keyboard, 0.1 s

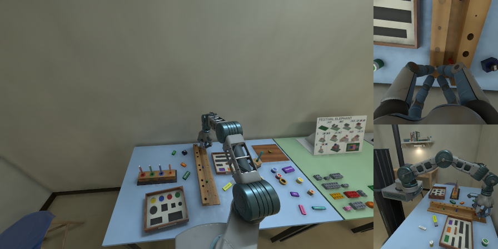R 141 749 692, 0 100 0, -81 0 58, 17, tips 0 -18 157, 18 0 158, 0 18 158, -18 0 158. Base. Camera 1569, 0 61 79, 100 0 0

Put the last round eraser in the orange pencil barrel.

> f8 s1
